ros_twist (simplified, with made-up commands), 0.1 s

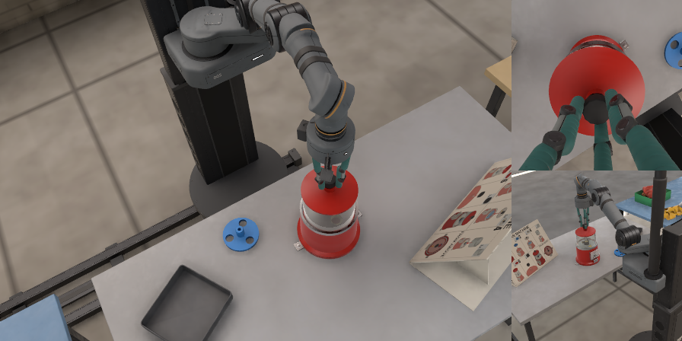R 620 52 273, -1 1 -100, 7 -100 -1, 31. Base. Camera 1151 -306 1305, -52 18 -83, 47 87 -11

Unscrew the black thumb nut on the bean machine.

twist: {linear: {x: 0.000, y: 0.001, z: 0.011}, angular: {x: -0.02, y: -0.01, z: 2.04}}
gripper: {position: 0.019}
cmd_vel: {linear: {x: 0.000, y: 0.000}, angular: {z: 0.00}}
